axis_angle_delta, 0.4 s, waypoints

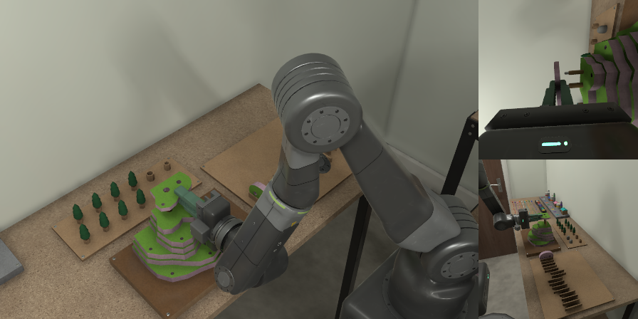R 494 255 157, 100 1 0, 0 0 -100, 9. Base. Camera -143 697 972, 53 -50 -68, -69 -72 -1

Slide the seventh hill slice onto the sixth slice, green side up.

position: 0.0 0.1 -1.5; rotation: -0.17 0.98 0.04 0.4; gripper: 0.7
